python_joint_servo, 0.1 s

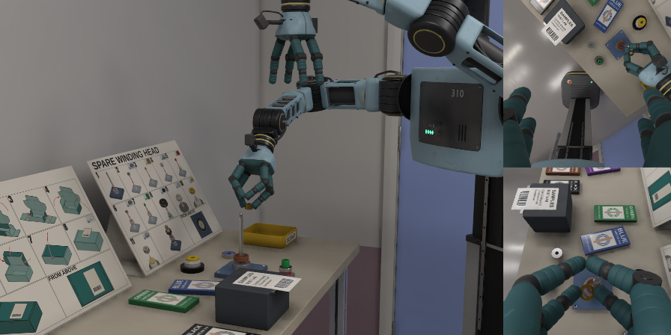R joints 89 75 -100 118 -96 39 -89, 516 -212 180, 49 45 -75, 68 -74 0, 0, tips 19 -8 128, 19 6 127, -19 15 131, -19 -15 131. L joints 129 -17 -103 31 -49 110 -40, 470 -72 458, 0 0 -100, 0 -100 0, 112, tips 19 66 131, 19 -66 131, -19 -66 131, -19 66 131. Torso joints 775. Base. Camera 1129 1090 498, -43 -89 -17, -90 43 -1
right.servo_j([1.561, 1.315, -1.747, 2.062, -1.681, 0.679, -1.554])
right.gripper.move(0.000)
right.move_thumb(0.019, -0.008, 0.128)
right.move_index(0.019, 0.006, 0.127)
right.move_middle(-0.019, 0.015, 0.131)
right.move_ring(-0.019, -0.015, 0.131)
left.servo_j([2.256, -0.289, -1.804, 0.540, -0.859, 1.916, -0.694])
left.gripper.move(0.112)
left.move_thumb(0.019, 0.066, 0.131)
left.move_index(0.019, -0.066, 0.131)
left.move_middle(-0.019, -0.066, 0.131)
left.move_ring(-0.019, 0.066, 0.131)
torso.move(0.775)
base.move(0.000, 0.000, 0.000)

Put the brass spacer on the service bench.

right.servo_j([1.455, 1.401, -1.813, 2.170, -1.871, 0.563, -1.467])
right.move_index(0.019, 0.005, 0.127)
right.move_middle(-0.019, 0.004, 0.126)
right.move_ring(-0.019, -0.004, 0.127)
